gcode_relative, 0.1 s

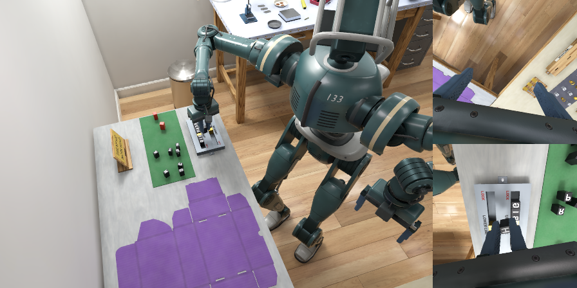R 323 -324 79, 0 -1 -100, 98 -21 0, 17. L 292 356 240, 0 0 -100, 0 100 0, 110. Base. Camera 835 390 1031, -40 -50 -77, -75 66 -4

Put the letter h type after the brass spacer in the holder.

T1 G91 G1 X-7.0 Y0.7 Z-2.0 A-0.4 B0.2 C-2.9 S8.9
